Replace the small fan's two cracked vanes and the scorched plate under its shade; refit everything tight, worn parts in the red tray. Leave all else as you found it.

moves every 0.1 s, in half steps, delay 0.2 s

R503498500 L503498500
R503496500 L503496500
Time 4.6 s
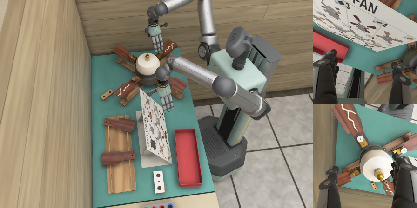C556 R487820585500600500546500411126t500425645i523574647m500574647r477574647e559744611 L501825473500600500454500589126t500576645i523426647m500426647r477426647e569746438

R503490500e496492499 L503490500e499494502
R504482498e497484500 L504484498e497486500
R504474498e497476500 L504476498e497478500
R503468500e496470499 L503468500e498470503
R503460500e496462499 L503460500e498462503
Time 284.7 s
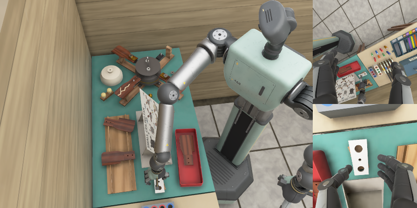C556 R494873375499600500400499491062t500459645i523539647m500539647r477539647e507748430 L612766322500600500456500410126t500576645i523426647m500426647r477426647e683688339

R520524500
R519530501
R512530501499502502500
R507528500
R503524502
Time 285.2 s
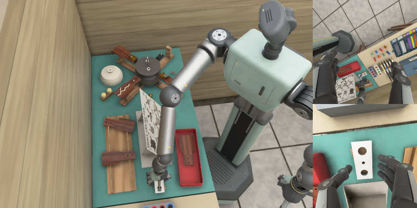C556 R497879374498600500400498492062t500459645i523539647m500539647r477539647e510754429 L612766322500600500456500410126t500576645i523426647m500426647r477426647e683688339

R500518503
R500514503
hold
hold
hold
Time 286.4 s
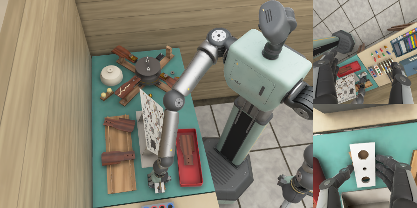C556 R498885375498600500400498491049t500465645i523533647m500532647r477532647e513759428 L612766322500600500456500410126t500576645i523426647m500426647r477426647e683688339

Rt500517495i500491498m500493498r500493498
Rt500517495m500491498r500491498
R500496503t500517495i500490498m500490498r500490498
R500492503t500517496i500489498
R500488503
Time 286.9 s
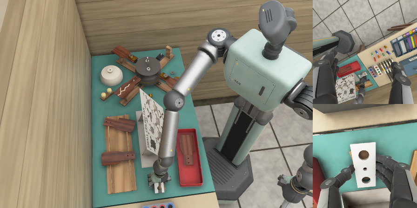C556 R498885374498600500400498492047t500468644i523532646m500532646r477532646e513759428 L612766322500600500456500410126t500576645i523426647m500426647r477426647e683688339

R500482503
R502476504
R501462506
R501446506
R499428504
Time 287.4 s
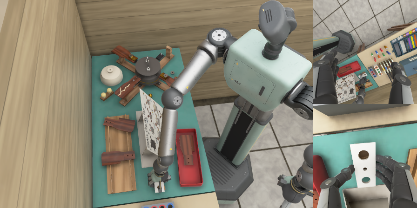C556 R498880374498600500400498492047t500468644i523532646m500532646r477532646e511755429 L612766322500600500456500410126t500576645i523426647m500426647r477426647e683688339

R502416504
R499408504
R502410504
R499408504
R501408506
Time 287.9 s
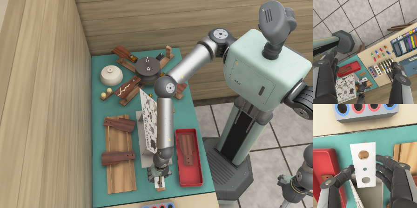C556 R498860374498600499400498492047t500468644i523532646m500532646r477532646e503738432 L612766322500600500456500410126t500576645i523426647m500426647r477426647e683688339

R499408509501504498500
R498410513501510498500
R493410530500522500500
R489412549500536500500
R483422569500550500500
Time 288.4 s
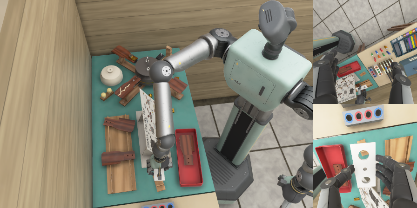C556 R497833377498600500400498500047t500468644i523532646m500532646r477532646e497717440 L612766322500600501456500410126t500576645i523426647m500426647r477426647e683688339

R479430584500562500500
R477450590500568500500
R477466590498570499500
R482484580500562497500
R485494566500552500500
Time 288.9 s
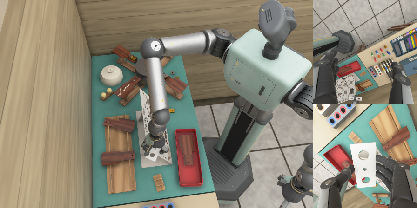C556 R491817398498600500415498553047t500468644i523532646m500532646r477532646e487708463 L612766322500600500455500410126t500576645i523426647m500426647r477426647e683688339

R490500545502534501500
R493500527500520500500
R498498513500510500500
hold
hold
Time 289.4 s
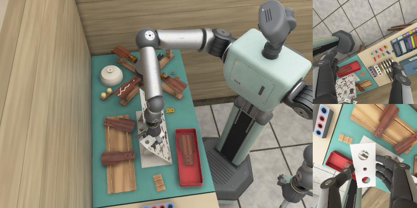C556 R488816408499600501435499576047t500468644i523532646m500532646r477532646e483709473 L612766322500600500456500410126t500576645i523426647m500426647r477426647e683688339

hold
B500499499
B498495491
B495487477
B492477461
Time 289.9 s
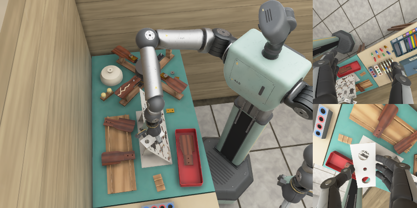C556 R488816410498600501436498577047t500468644i523532646m500532646r477532646e483709476 L610766322499600501455500411126t500576645i523426647m500426647r477426647e681688339

B489468448
B487463438
B485459432
B485459431
B486462435
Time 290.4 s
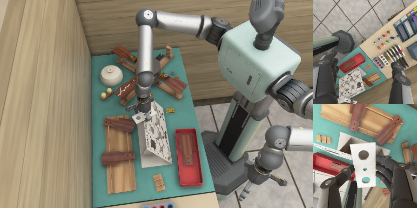C556 R474816449499600501450498587047t500468644i523532646m500532646r477532646e482709508 L580766341500600500440500420126t500576645i523426647m500426647r477426647e658688343

B488468443
B490474454
B493483470
B497492485
hold
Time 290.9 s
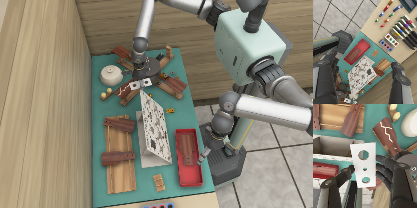C556 R469816500499600501470499595047t500468644i523532646m500532646r477532646e490709560 L549766372500600500424500435126t500576645i523426647m500426647r477426647e621688358

hold
hold
hold
hold
hold
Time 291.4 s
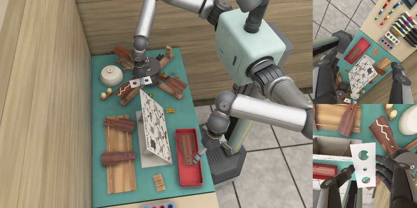C556 R469816499499600502470498596047t500468644i523532646m500532646r477532646e490709561 L548767371500600501424500435126t500576645i523426647m500426647r477426647e620688358

hold
hold
hold
R503498510500508500500
R507498525500518500500
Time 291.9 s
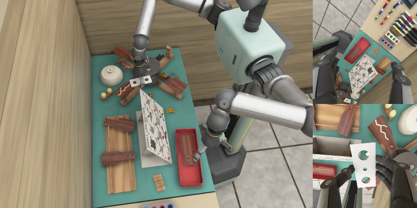C556 R469816500499600502471498596047t500468644i523532646m500532646r477532646e490709562 L548766372500600500424500436126t500576645i523426647m500426647r477426647e620688358

R509498549500534500500
R513498568499548502500
R514500587499564502500
R516502598500574500500
R516506600500578500500
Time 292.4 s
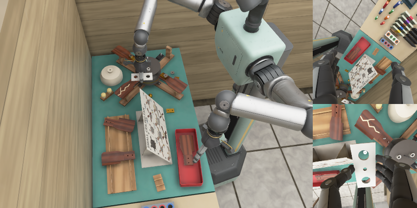C556 R471816514499600502507498600047t500468644i523532646m500532646r477532646e494711576 L548766372500600501424500436126t500576645i523426647m500426647r477426647e620688358

R518512602500580500500e541522584
R518518602500580500500e546524583
R518522599500578500500e550530578
R518526602500578500500e555532574
R517526596500576500500e557530568
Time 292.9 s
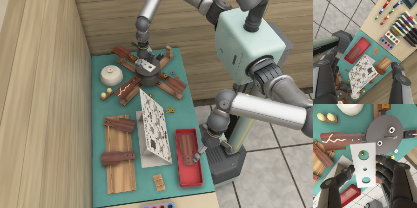C556 R475820542501600501573498568047t500468644i523532646m500532646r477532646e506718600 L548766372500600501424500436126t500576645i523426647m500426647r477426647e620688358

R516524588502568501500e552526555
R513518571502556501500
R509510549500540500500
R507506527500524500500
R503502512
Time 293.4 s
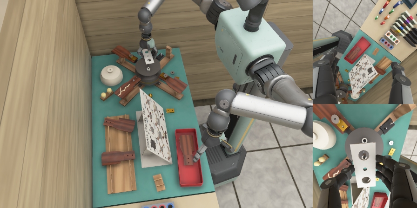C556 R478826563502600500599498517047t500468644i523532646m500532646r477532646e520725614 L548766372500600500424500435126t500576645i523426647m500426647r477426647e619688358

R502498504502502501500
R503498500
R503498500500500500500
R502500501
R495510506500500497500
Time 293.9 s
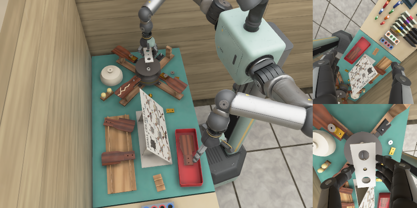C556 R478827565502600501599498512047t500468644i523532646m500532646r477532646e521726615 L548766372500600500424500436126t500576645i523426647m500426647r477426647e619688358

R491520509499500494500
R493514507e487508488
R498504503e497506498
R502498501500500500500e498504499
hold
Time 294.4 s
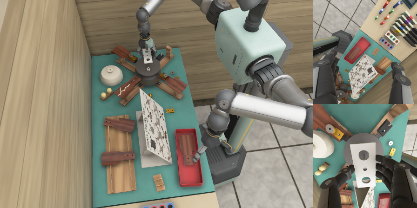C556 R476830566505600500599495512047t500468644i523532646m500532646r477532646e519727614 L547766372500600500424500436126t500576645i523426647m500426647r477426647e619688358

hold
hold
hold
R501500498
hold
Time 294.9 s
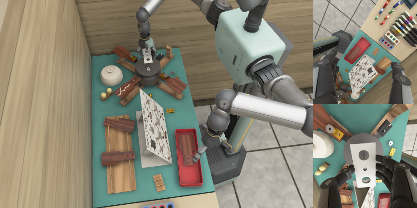C556 R476830566505600500599495512047t500468644i523532646m500532646r477532646e519727614 L548766372500600500424500436126t500576645i523426647m500426647r477426647e619688359

hold
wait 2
R504500501
R504502501
R503504500
R502504501
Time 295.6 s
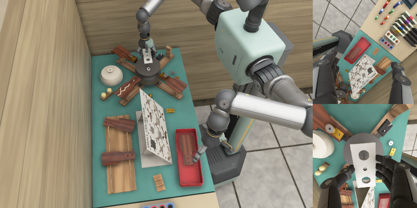C556 R476830566505600500599495512047t500468644i523532646m500532646r477532646e519727614 L548766372500600500424500436126t500576645i523426647m500426647r477426647e619688359

hold
R503500500
R503502500
R503502500
R503504500
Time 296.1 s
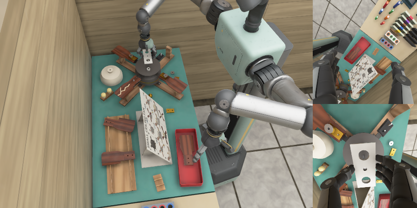C556 R476831566505600500599495512047t500468644i523532646m500532646r477532646e519727613 L548766372500600500424500436126t500576645i523426647m500426647r477426647e619688359

hold
R503496500
hold
hold
hold
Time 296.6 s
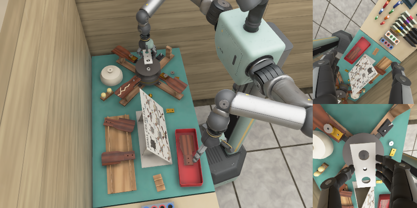C556 R476831566505600500599495512047t500467644i523532646m500532646r477532646e519728613 L547766372500600500424500436126t500576645i523426647m500426647r477426647e619688359

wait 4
R501498498
R501500498
R501502498
hold
R503500500
hold
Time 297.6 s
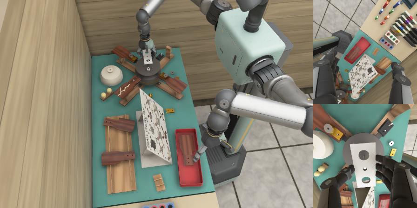C556 R476832566505600500599495512047t500467644i523532646m500532646r477532646e519728613 L548766372500600500424500436126t500576645i523426647m500426647r477426647e619688359

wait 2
R503514500
R503530500
R503538500e487518491
R500538500e486520492
R502540501e490520490
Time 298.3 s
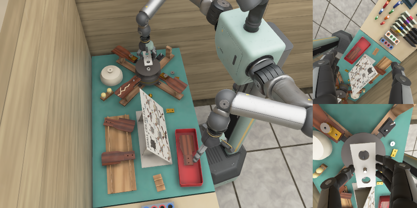C556 R476836566505600500599495512047t500467644i523532646m500532646r477532646e518728612 L548766372500600500424500436126t500576645i523426647m500426647r477426647e619688359

R503538500e490520490
R503532500e493518493
R503524500e490512490
R503520500
R503516500
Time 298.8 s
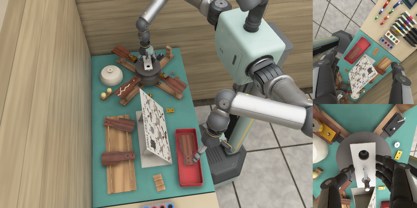C556 R476847566505600500599495512047t500467644i523532646m500532646r477532646e516734611 L548766372500600500424500436126t500576645i523426647m500426647r477426647e620688359

R503508500
hold
hold
hold
hold
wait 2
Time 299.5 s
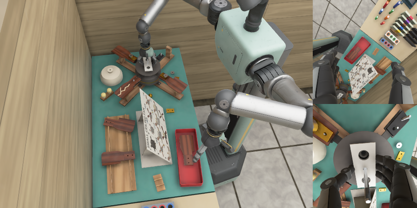C556 R476850566505600500599495512047t500467644i523532646m500532646r477532646e515735610 L548766372500600500424500436126t500576645i523426647m500426647r477426647e619688358

hold
R501500498
R501504498
R503506500
R503504500
R503504500
R503504500
R503504500
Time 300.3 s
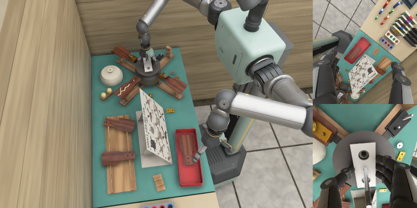C556 R476851566505600500599495512047t500467644i523532646m500532646r477532646e514735609 L548766372500600500424500436126t500576645i523426647m500426647r477426647e619688358

R503504500
hold
R503498500
hold
hold
hold
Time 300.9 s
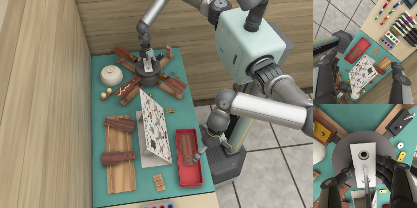C556 R476852566505600500599495512047t500467644i523532646m500532646r477532646e514736609 L548766372500600500424500436126t500576645i523426647m500426647r477426647e619688358

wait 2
Rt500511498i500493499m500494499r500494499
Rt500503500i500498500m500498500r500499500
Rt500499500i500501500m500501500r500501500
hold
Rt500499500i500501500m500501500r500501500
Ri500501500m500501500r500501500
Rt500496500i500504500m500504500r500504500
Rt500493500i500506500m500506500r500506500
Rt500492500i500505500m500505500
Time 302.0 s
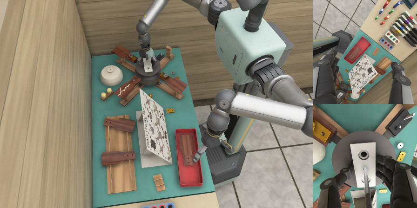C556 R476852566505600500599495512051t500465645i523534646m500534647r477534646e514736609 L548766372500600500424500436126t500576645i523426647m500426647r477426647e619688358

Rt500492500r500503500
Rt500494500
hold
hold
Rt500499500
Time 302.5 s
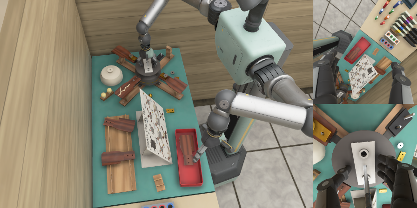C556 R476852566505600500599495512064t500457645i523539646m500539647r477539646e514736609 L548766372500600500424500436126t500576645i523426647m500426647r477426647e619688358

hold
Rt500501500
hold
Rt500502500
hold
Rt500503500
hold
hold
Rt500502501
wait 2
R502494501t500502500
R502486501
R501472498t500500499
R502462494500502500500
R500466480500510500500t500499500
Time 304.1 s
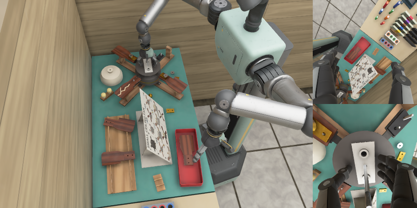C556 R476850566505600500599495512062t500460645i523539646m500539647r477539646e515735610 L548766372500600500424500436126t500576645i523426647m500426647r477426647e619688358

R497480463500522500500
R486490441502536501500
R474498422500548503500
R456502417500556503500
R441506421500562503500
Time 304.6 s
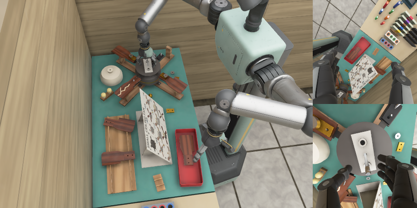C556 R474844556504600499600496492062t500459645i523539646m500539647r477539646e509734604 L548766372500600500424500435126t500576645i523426647m500426647r477426647e619688358

R433510435502558504500e446512424
R435516453502550504500e457512432
R448516473500536503500
R466510485499522502500
R483504493499510502500
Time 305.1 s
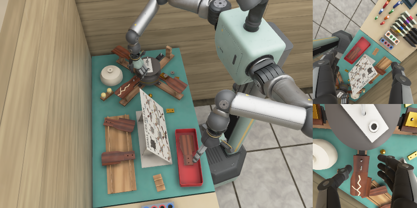C556 R458847538502600499583498444063t500459645i523539646m500539647r477539646e497738587 L547766372500600500424500436126t500576645i523426647m500426647r477426647e620688358

R496500499
hold
hold
R507514497
R509532494502502501500
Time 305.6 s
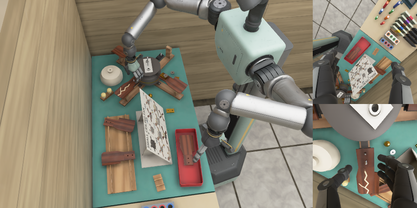C556 R454849537502600498579498439063t500459645i523539646m500539647r477539646e496739585 L548766372500600500424500436126t500576645i523426647m500426647r477426647e620688358

R508540496
R503536500
R503528502
R502518501
R502508501
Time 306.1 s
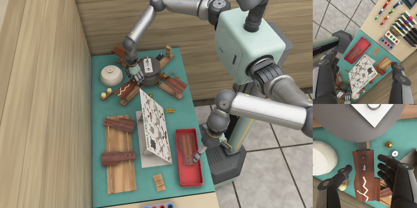C556 R455856536501600499578499438063t500459645i523539646m500539647r477539646e496743583 L548766372500600500424500436126t500576645i523426647m500426647r477426647e620688358

hold
hold
Rt500502500i500498500m500498500r500498500
Rt500505500i500495500m500495500r500495500
Rt500509500i500491500m500491500r500491500
Rt500505500i500495500m500495500r500495500
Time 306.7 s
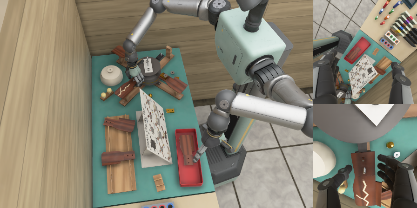C556 R455859536501600499578499438060t500460645i523538646m500538647r477538646e496744582 L548766372500600500424500436126t500576645i523426647m500426647r477426647e620688358

Rt500505500i500495500m500495500r500495500
Rt500503499i500499500m500499500r500499500
Rt500509498i500496499m500496499r500496499
Rt500515497i500494499m500493499r500494499
Rt500516497i500492499m500492499r500492499
Rt500516497i500492499m500491499r500492499
Ri500491499r500491499
Rm500491498
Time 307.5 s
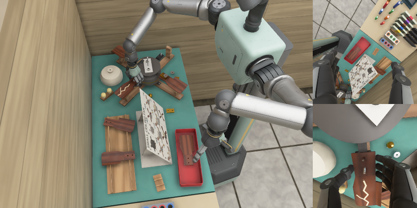C556 R455859536501600499578499438049t500466645i523532647m500532647r477533646e496744582 L548766372500600500424500436126t500576645i523426647m500426647r477426647e620688358

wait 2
R503496502
R503492502
R502488501
R502486501
R503482500
R503480500
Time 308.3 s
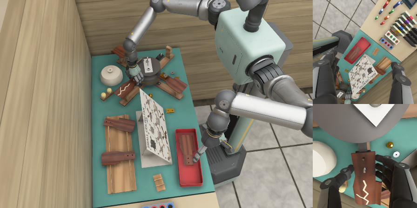C556 R455857536501600499578499438049t500465645i523532647m500532647r477532647e496743583 L548766372500600500424500436126t500576645i523426647m500426647r477426647e620688358

R502478501
R502478501
R502478501
R503478500
R504468501
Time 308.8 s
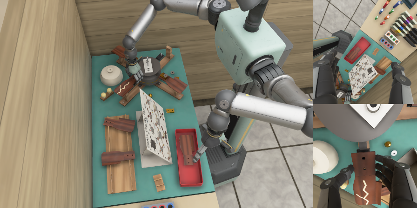C556 R455852536501600499578499438049t500465645i523532647m500532647r477532647e496741584 L548766372500600500424500436126t500576645i523426647m500426647r477426647e620688358

R506452499e501476508
R515434489498498499500e503468512
R530422479e505466514
R546414467500496500500e501466508
R560416454e497460500
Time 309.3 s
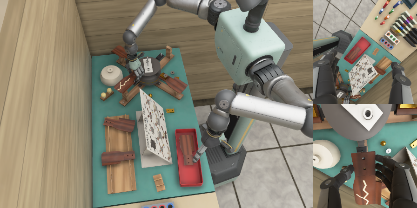C556 R458838534502600498579498439049t500465645i523532647m500532647r477532647e497734588 L548766372500600500424500436126t500576645i523426647m500426647r477426647e620688359

R572422444500494500500e495446486
R582434438500494500500e488438472
R583450436500494500500e485442462
R582466438498494499500e485460459
R569482449500496497500e485478459
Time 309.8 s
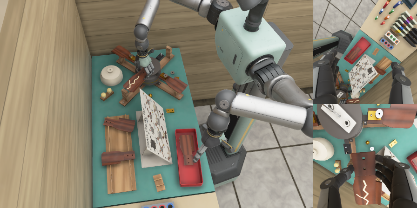C556 R477819519501600499582499443049t500465645i523532647m500532647r477532647e496720585 L548766372500600500424500435126t500576645i523426647m500426647r477426647e619687358

R554492460501496498500e484494461
R537496472e488498476
R523498485498498499500
R511500495
hold
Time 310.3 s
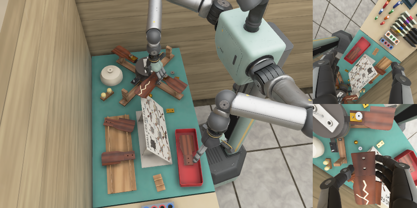C556 R490816508502600499584498445049t500465645i523532647m500532647r477532647e493717577 L548766372500600500424500436126t500576645i523426647m500426647r477426647e620688358

hold
hold
R502498501
hold
B502499504
B508495515
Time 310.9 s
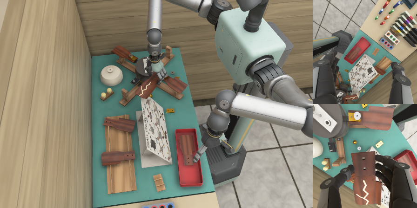C556 R491817508502600499584498446049t500465645i523532647m500532647r477532647e493717577 L548766372500600500424500436126t500576645i523426647m500426647r477426647e620688358

B517489531
B525484546
B532480559
R493502503500500500500 B536478565
B538477570
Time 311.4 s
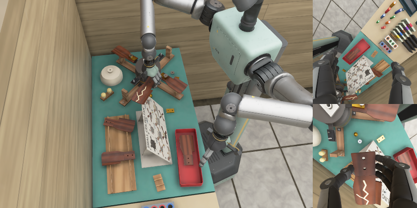C556 R479816495502600499590498457049t500465645i523532647m500532647r477532647e472717563 L553766367500600500433500426126t500576645i523426647m500426647r477426647e625687363

B537478568
B534480563
B528483553
B521487541
B513492525
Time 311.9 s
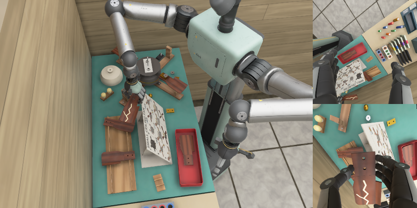C556 R461817468502600500598498478049t500465645i523532647m500532647r477532647e443717537 L562766360500600500451500413126t500576645i523426647m500426647r477426647e634688372

hold
hold
hold
R503498502
hold
